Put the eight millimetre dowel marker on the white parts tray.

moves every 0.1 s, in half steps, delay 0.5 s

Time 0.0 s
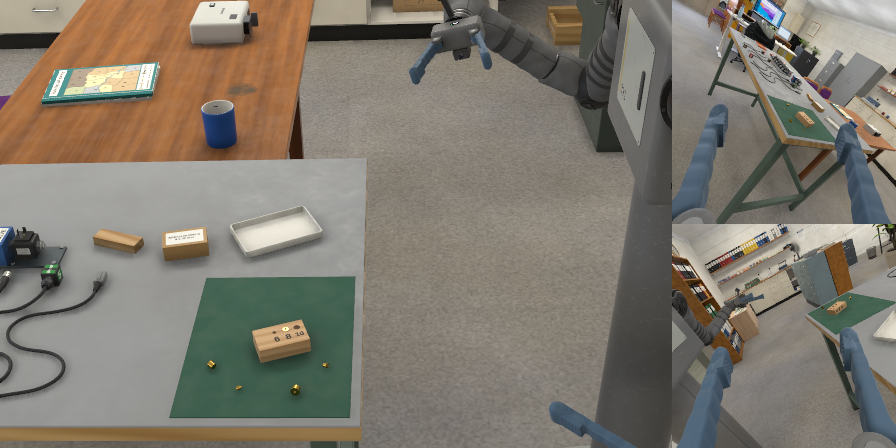C534 R546674638479507403407528522124e632712692 L543686410414507551545461580124e646699444

hold
R498500500
R494500496
R485498487496500502500e490502497
R473496477494502504500e482504495
R462492464492502506500e474504493
R452490453490502505500e466506492
R443488441486502505500e458506490
R434486430484504505500e453506487
R426482420482506505500e447506485
R423480408482506503500e441504483
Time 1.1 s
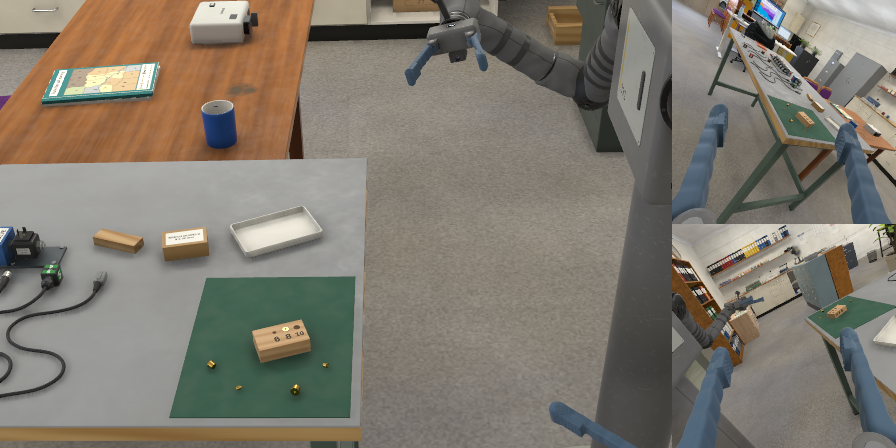C534 R542674634478504402406527522124e629712692 L543686410414507551545461580124e646699444

R419480398482508503500e435502481
R420480388482508501500e431498480
R420482380480510499500e429496478
R425484374482510495500e425492478
R429490368484512493500e425486478
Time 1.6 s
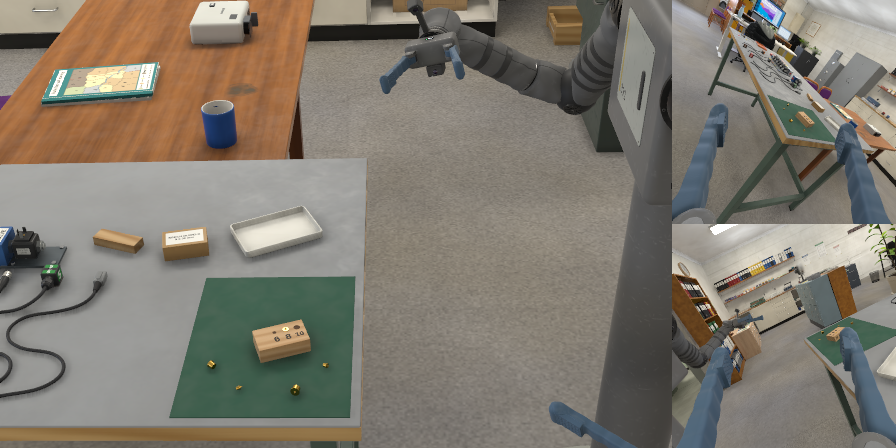C534 R530671621477493403406526521124e621713690 L543686410414507551545461580124e646699444

R435498366488512491500e423482478
R441510367490514491500e423478478
R449520371495514490500e425472480
R454532377499516490500e427468482
R462542386503518490500e429464484
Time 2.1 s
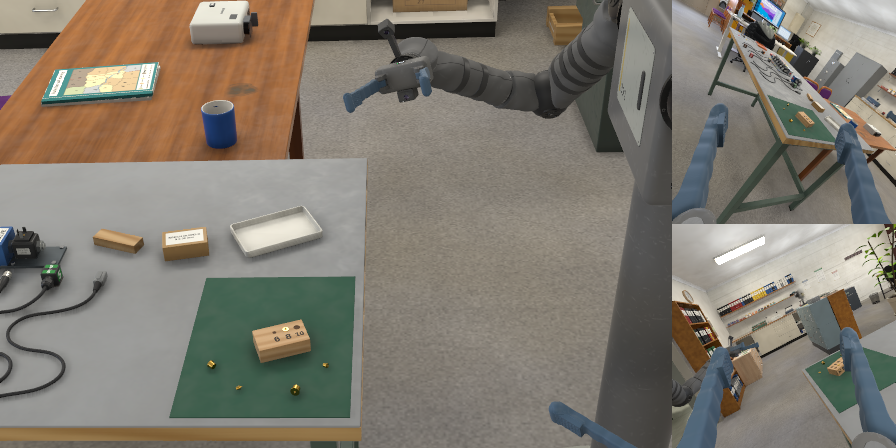C534 R512667593471480406407530522124e602711684 L543686410414507551545461580124e646699444

R467554396507518490500e433460484
R475562409510520493500e435456487
R478568423512520495500e439454489
R481570439514520497500e442452491
R482570455516518497500
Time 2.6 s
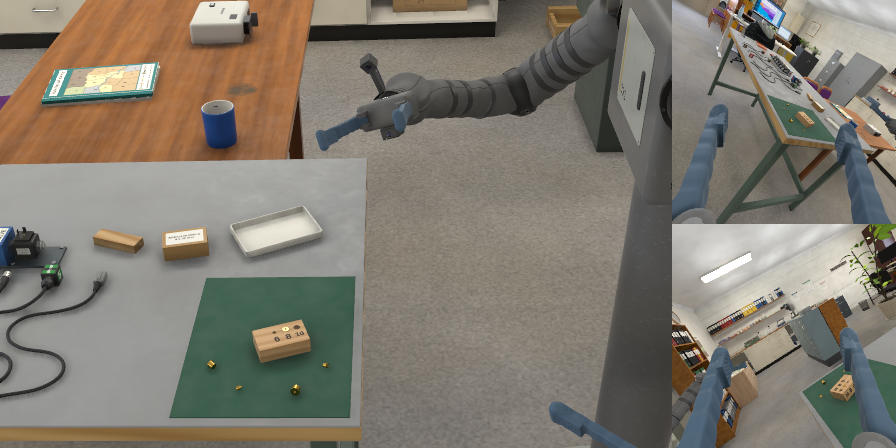C534 R501671565461478411412537529124e585706679 L543686410414507551545461580124e646699444

R484568469516518499500
R485562479516518501500e458456494
R489556487514516503500e464462494
R490546493514512503500e466462496
R490540497512510503500e474470497
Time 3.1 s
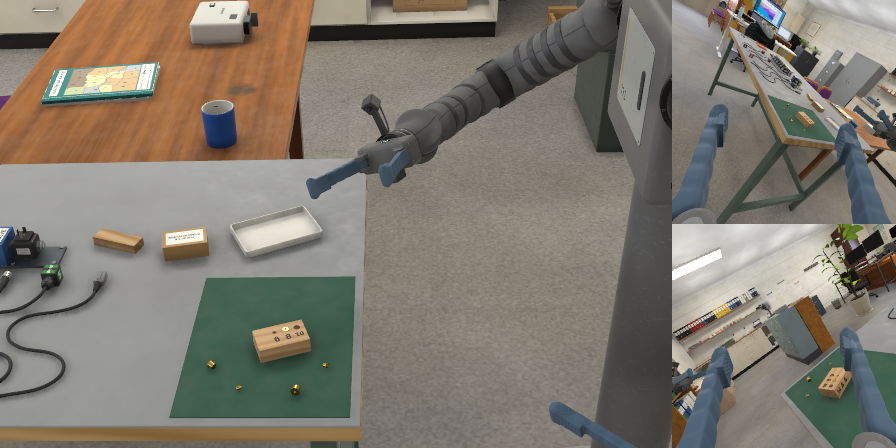C534 R496685549448486416418537544124e573698675 L543686410414507551545461580124e646699444

R492530502510508503500e480478497
R494520502
R498510502504504500500
hold
hold
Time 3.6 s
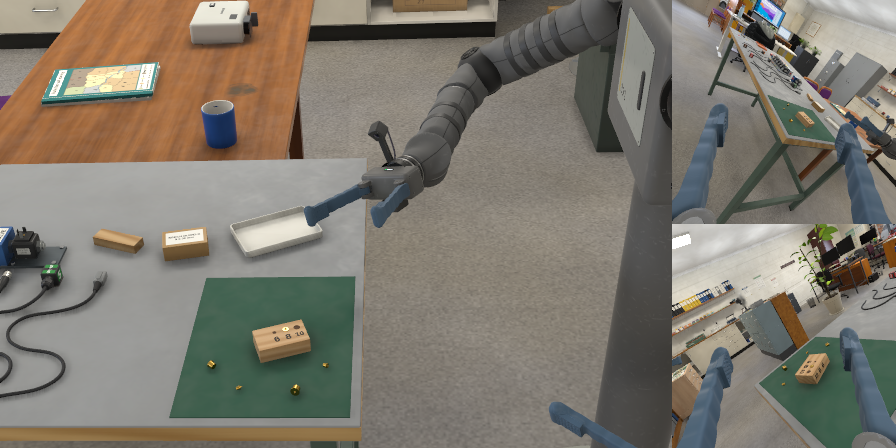C534 R493695546440493420423531556124e567692674 L543686410414507551545461580124e646699444

hold
R498500498500500500460
R496506492502504498460
R491512481508510498460
R486524467514518497464
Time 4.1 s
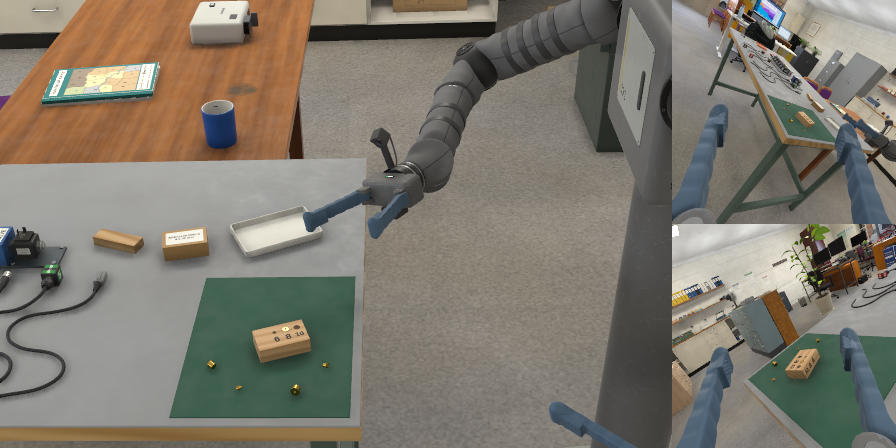C534 R493699546437496422425528559124e564689674 L543686410414507551545461580124e646699444

R478532455520526495500
R475540447524532493500
R473544444526534491500
R473546442528534492500
R475546443528534492500
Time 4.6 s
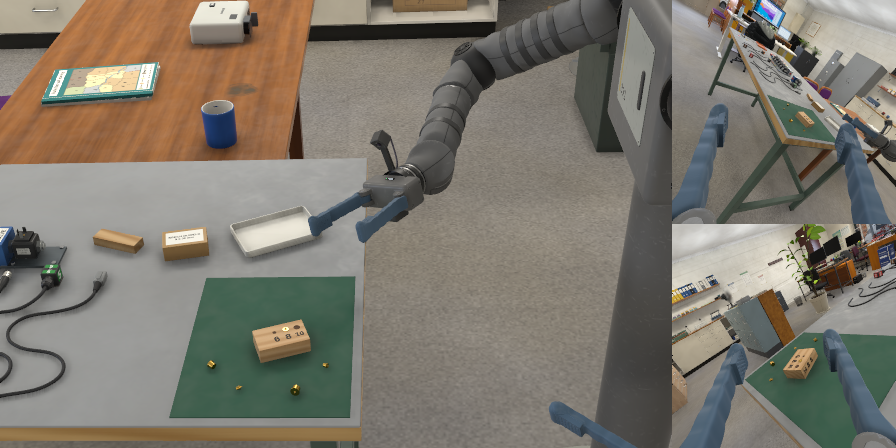C534 R492700544435498424427527563084e563688672 L543686410414507551545461580124e646699444

R475544443526534491500
R473546444526534493500
R471546444524532493500
R469548444524530493500
R465550448516524495500e512502380
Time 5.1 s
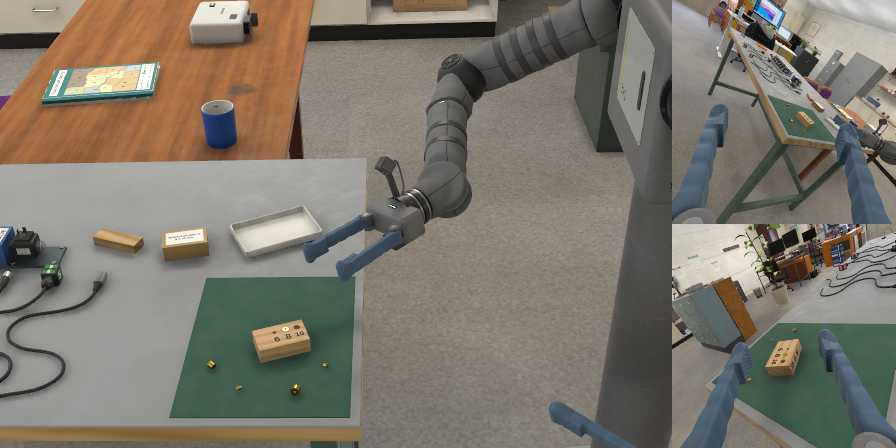C534 R485710532418515444446516583079e554687649 L543686410414507551545461581124e646699444

R464552454510516497500
R468544468
R475530479
R486516491
hold
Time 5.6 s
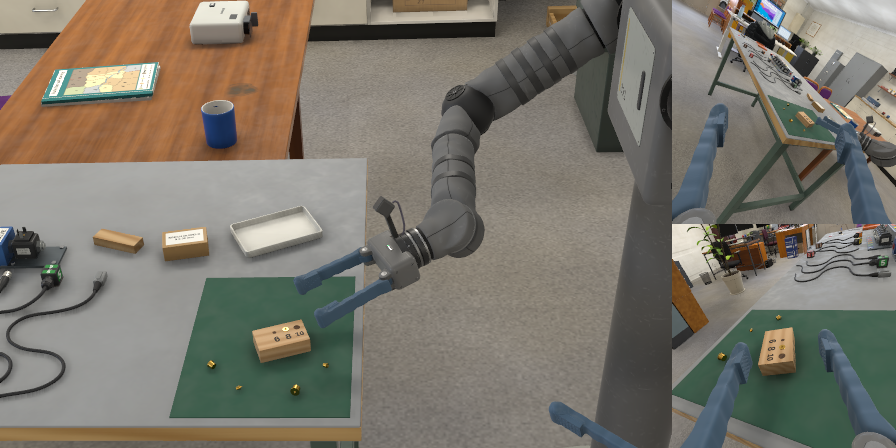C534 R479720520409526467467502594079e555691622 L543686410414507551545461581124e646699444

R498502500
hold
hold
R500498500500500500460
R500498500500500500460
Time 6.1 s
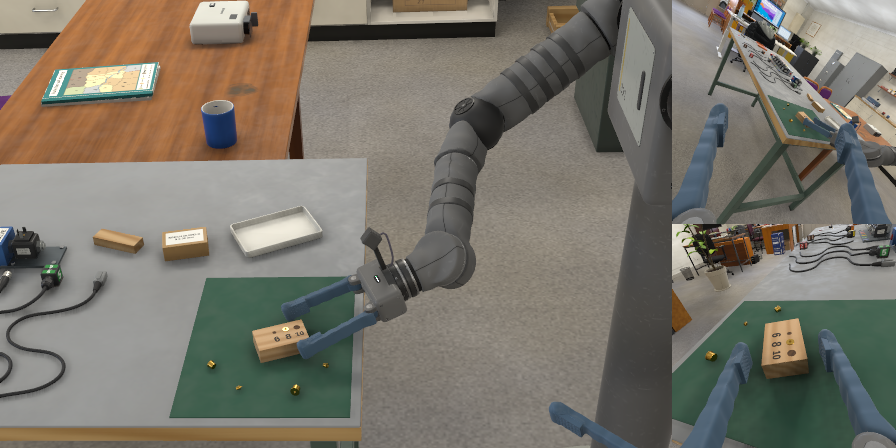C534 R474726515408527471470500595079e556690612 L543686410414507551545461580124e646699444

R500500500500500500460
hold
R500500500500500500460
R500500500500500500460
R500496500500500500490
R500484502500500500490
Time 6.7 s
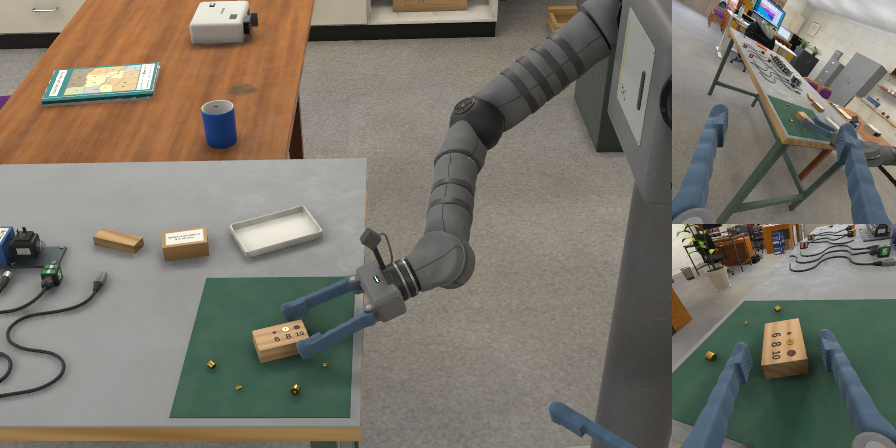C534 R474726515408528471470501595079e556690612 L543686410414507551545461580124e646699444

R500466508498500498490
R496450530486506493500
R495442556473512487500
R492448582459518480500
R489456596451522475500
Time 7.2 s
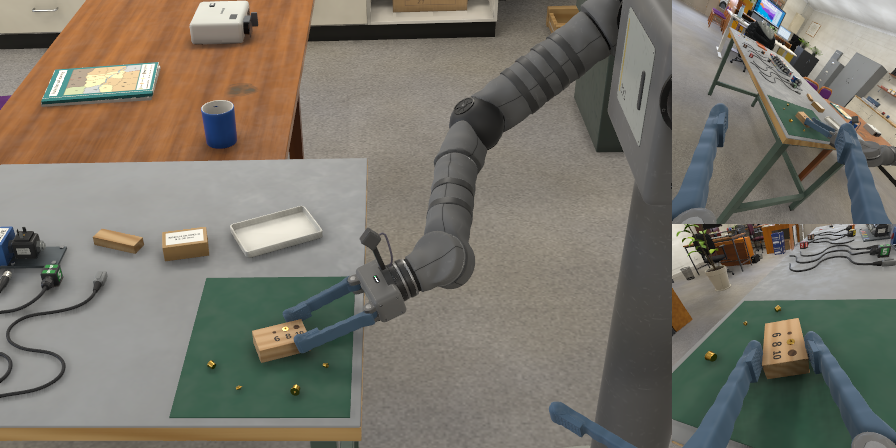C534 R474726515408528471470501595048e556690613 L543686410414507551545461580124e646699444

R488466604449526475500
R488472608447528475500
R490480610447528475500e524532575
R490484612447528475500e526530573
R490488610449530477500e528528568
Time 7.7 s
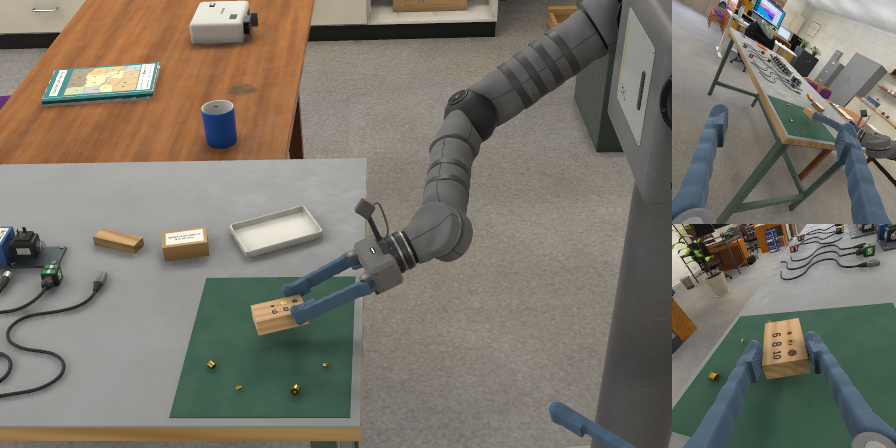C534 R473716525409531472477519596048e555691625 L543686410414507551545461580124e646699444

R490488610449532477500
R490490610449532477500
R490490610447534477500
R490494608447536477500
R490496604445538477500
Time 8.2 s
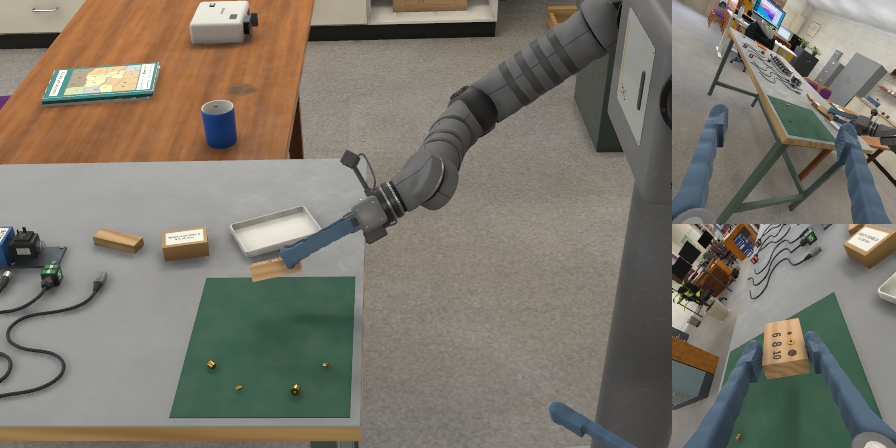C534 R471711548411539476503557582048e560698642 L543686410414507551545461580124e646699444

R491500602445540477500
R493504600443542477500
R493510586441544477500
R496514570441544477500
R498516544451540481500
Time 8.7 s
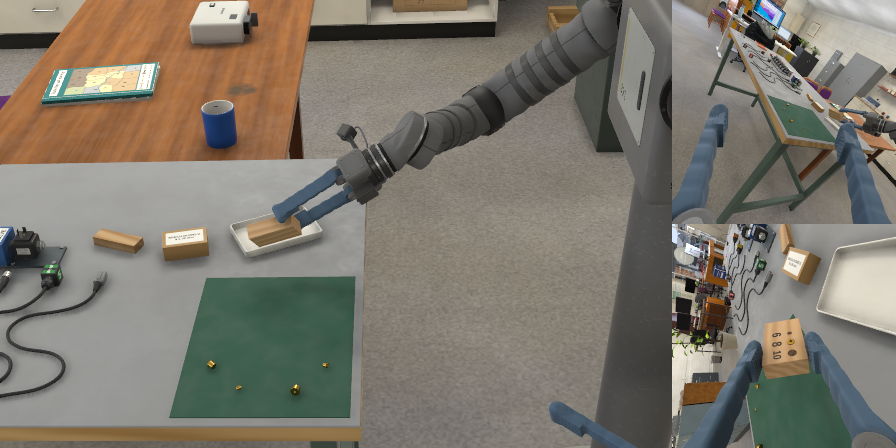C534 R469709572414547481532580550048e568704652 L543686410414507551545461580124e646699444

R499514524463532486500
R500510508480520491500
hold
hold
R500500498500500500500
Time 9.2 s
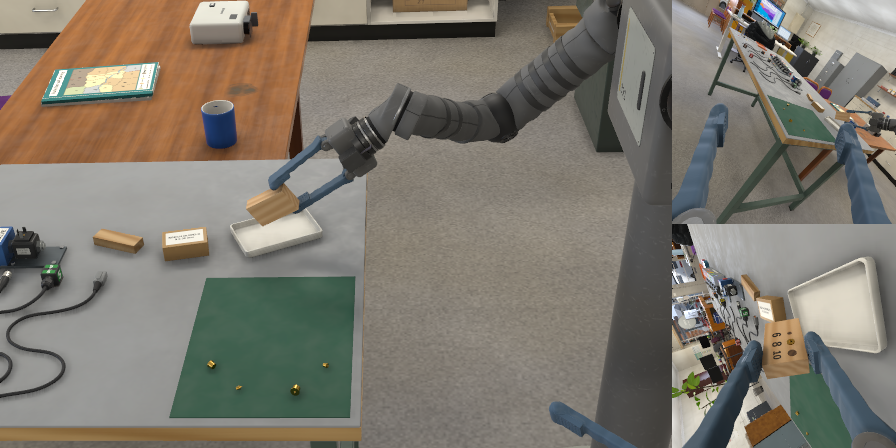C534 R467710589417554485554584504048e574710654 L543686410414507551545461580124e646699444

hold
R500500498498500500500
R500502502492506500500
R500504502482512499500
R500510504472518497500
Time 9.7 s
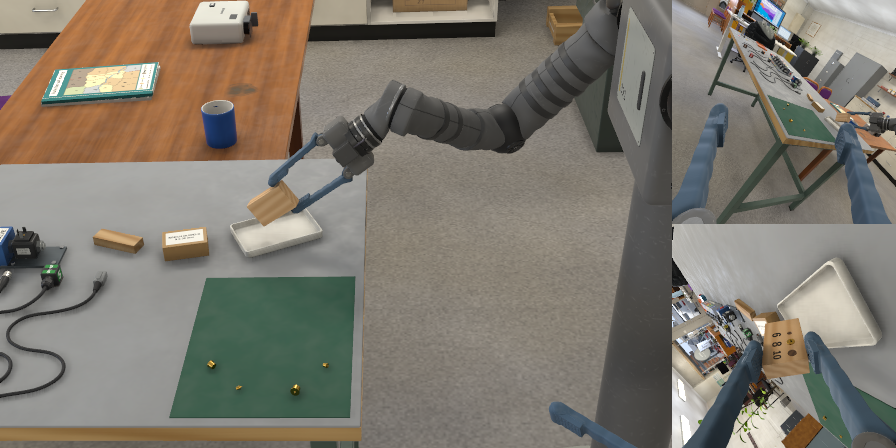C534 R467712593419557488559579482048e576713649 L543686410414507551545461580124e646699444

R500516504468522496500
R500520504466524496500
R500522502468524496500
R500516504470522496500
R500514504472520497500
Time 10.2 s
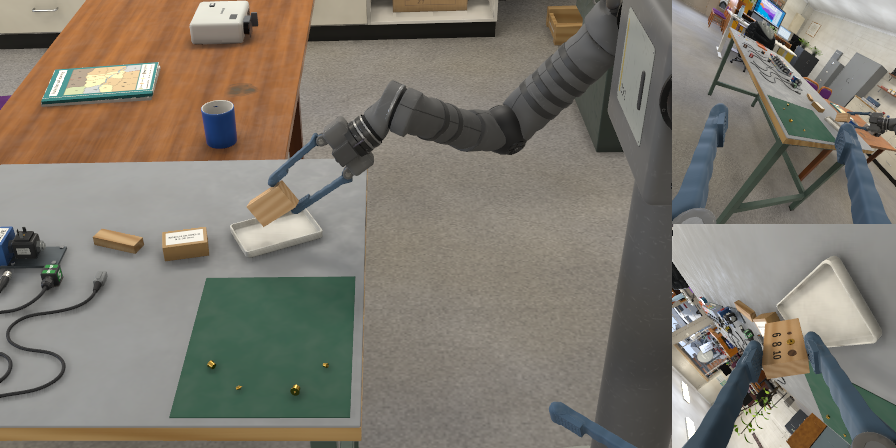C534 R467712593419557488558577475048e577714648 L543686410414507551545461580124e646699444

R500508504470522498500
R500506504464524498500
R500504504458530498500
R502504504454532498500
R502506502450534499500
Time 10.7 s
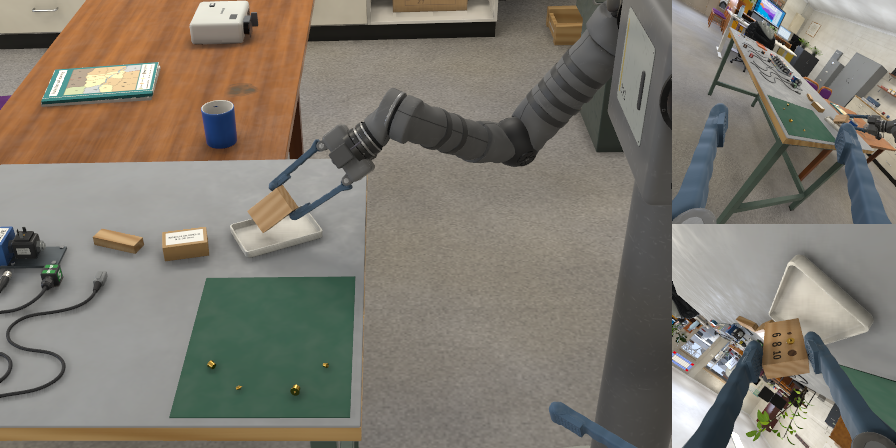C534 R467716593419557488555567450048e581718643 L543686410414507551545461580124e646699444

R504508504448534501500
R502510504446532505500
R504514504448530507500
R504516504449526513500
R504516502455524518500
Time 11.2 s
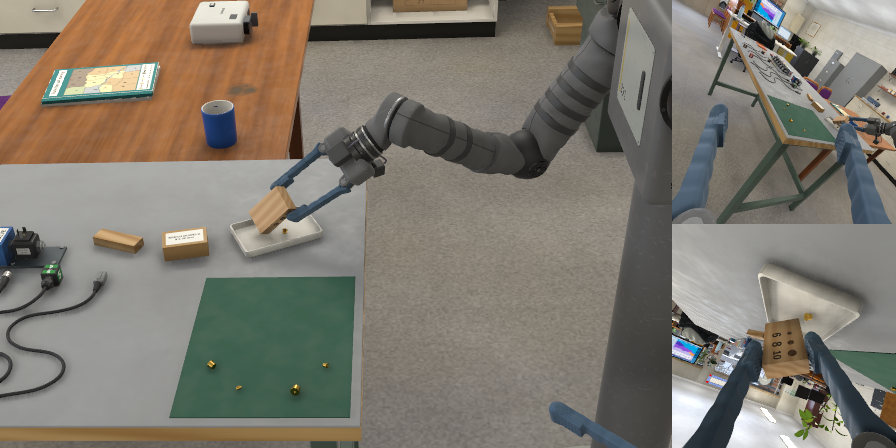C534 R467718594417555488542546422048e587722634 L543686410414507551545461580124e646699444

R502514504465516520500
R502512500479510519500
R502506500489504511500
hold
hold
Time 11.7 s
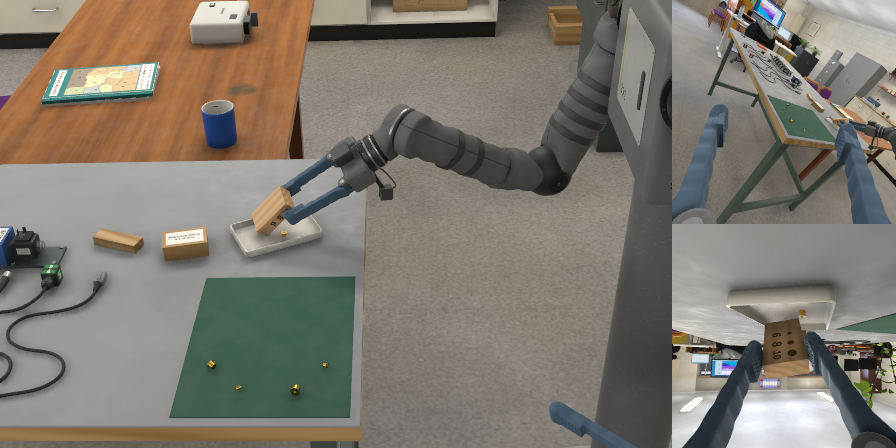C534 R468720595412546487521512403048e598727627 L543686410414507551545461580124e646699444

R500500500
hold
R500498500
R500482496
R501464488508496502500e486496503
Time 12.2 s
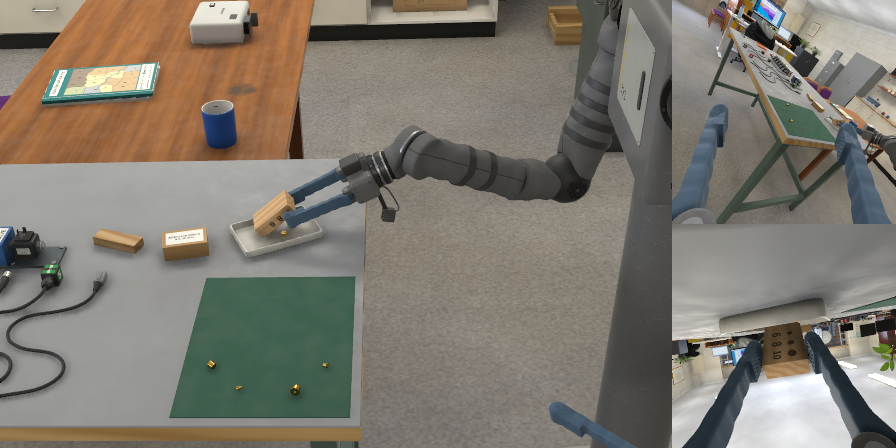C534 R468722595408536487514500401048e603728626 L543686410414507551545461580124e646699444

R501452472532486506500e473492521
R502452454557474511500
R503460438577466514500
R504468428585462517500
R506478422587462519500
R506484418587462519500
R507490414585462519500
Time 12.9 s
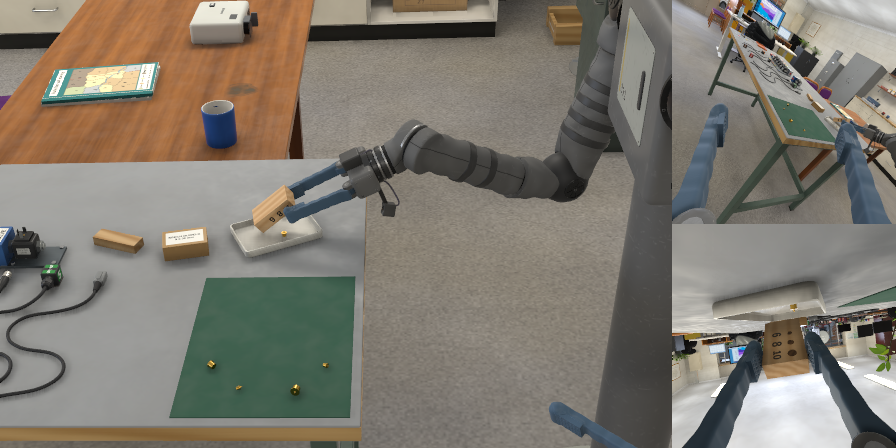C534 R468716592408536486519510402048e599727628 L543686410414507551545461580124e646699444

R505496412585464519500
R505498410583464518500
R505502410583466518500
R505500410583466520500
R507502410583466520500e434450492
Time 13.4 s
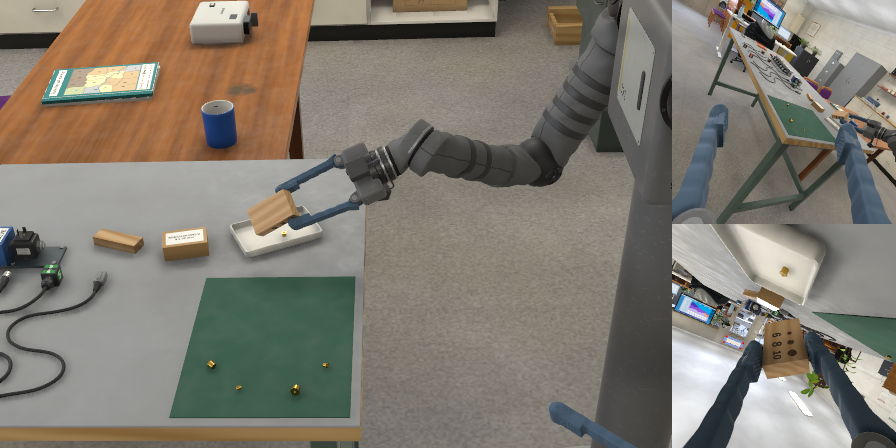C534 R470710576407533483536568436048e588722636 L543686410414507551545461580124e646699444

R507502408583466520500
R507504410583466520500
R507506408583466520500
R507508412583466522500
R507510410583466524500
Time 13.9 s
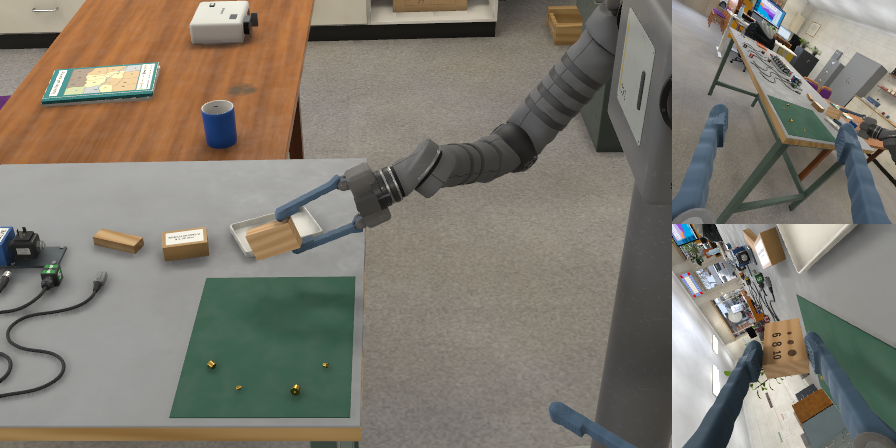C534 R471710557407531480532595499048e575713636 L543686410414507551545461580124e646699444

R507514414583468524500
R507520414585468525500
R506524418585468525500
R506532426587468527500e467440444
R507538436581470524500e475446449
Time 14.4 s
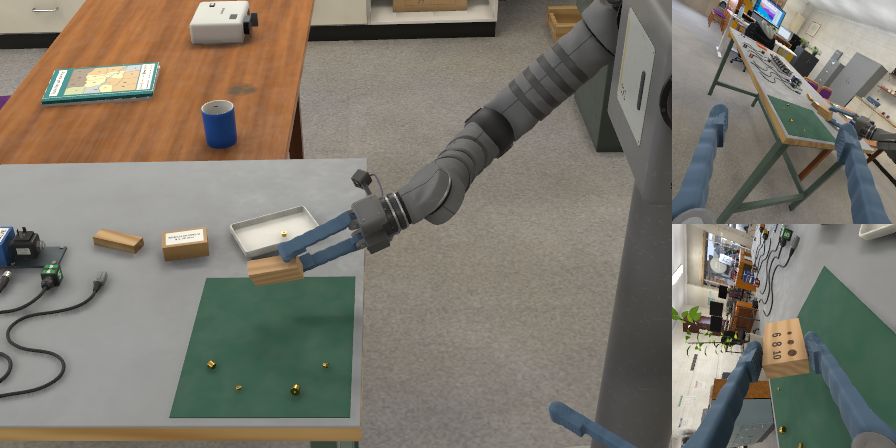C534 R472711539408530476512582556048e564704631 L543686410414507551545461580124e646699444

R504542456563476519500
R503542474539486512500
R501536490518492505500
R502528496
R502520498
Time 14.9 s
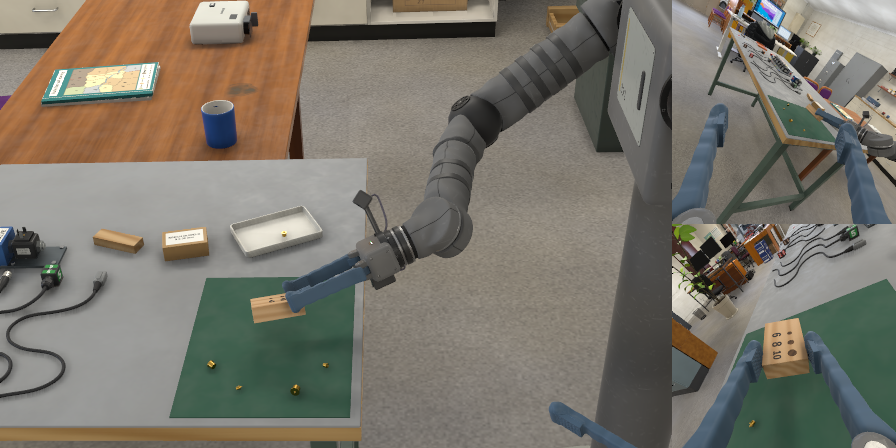C534 R473717520408528473479525595048e555689617 L543686410414507551545461581124e646699444

R502514500500500500500
R500508500
hold
hold
hold
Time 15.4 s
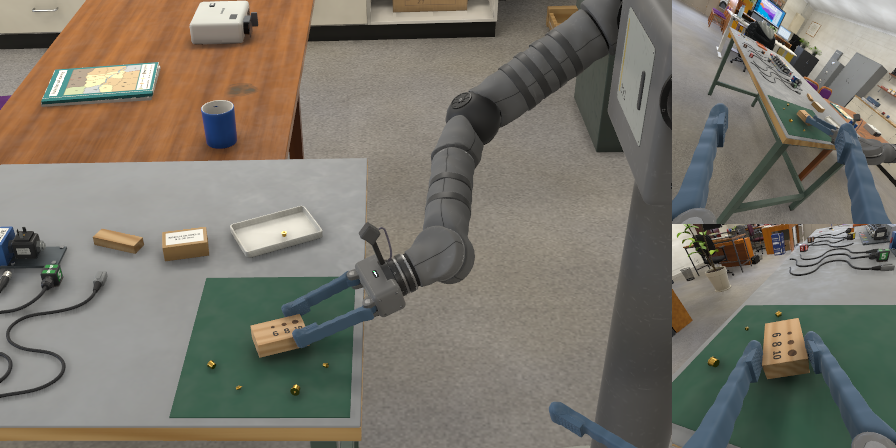C534 R474724515408527471470500595048e555688613 L543686410414507551545461580124e646699444

R500500500500500500531
hold
hold
hold
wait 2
R508494502
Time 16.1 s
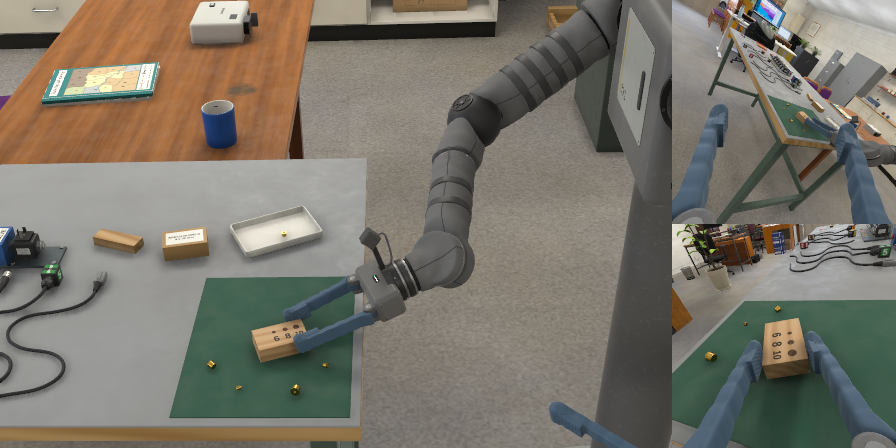C534 R474726515408528471470500595048e555688612 L543686410414507551545461580124e646699444

R520482505
R533464512500500498500
R547446515502500494500
R551432517505500490500
R553420515505500486500
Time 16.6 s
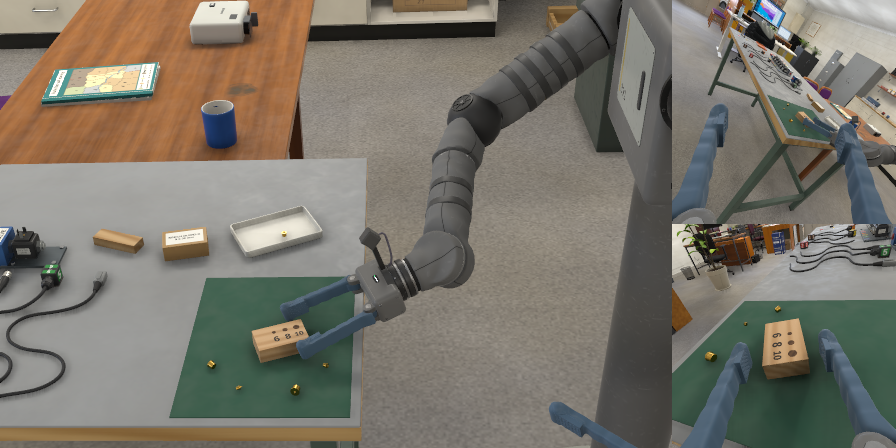C534 R474726515408528471470500595079e555688613 L543686410414507551545461580124e646699444

R545418514505502486500e487484519
R539422512505502486500
R530432510505502488500
R524442507
R518458505502500494500
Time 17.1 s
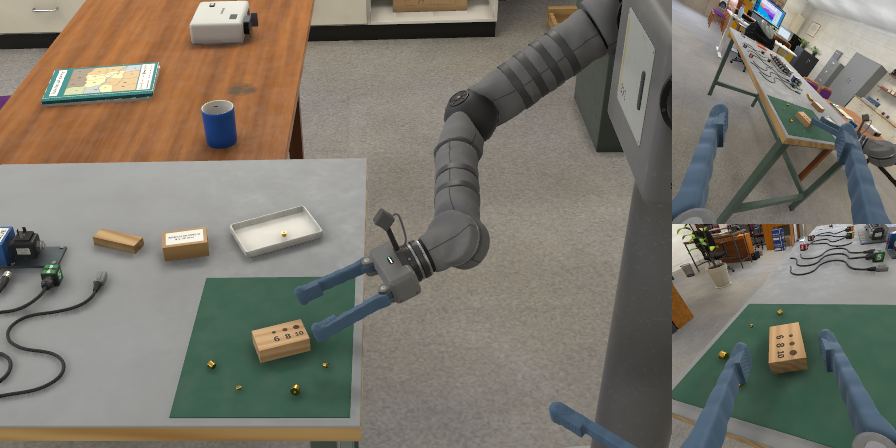C534 R481718517409530471469500595079e554689618 L543686410414507551545461580124e646699444

R510476503
R504490502
hold
hold
hold
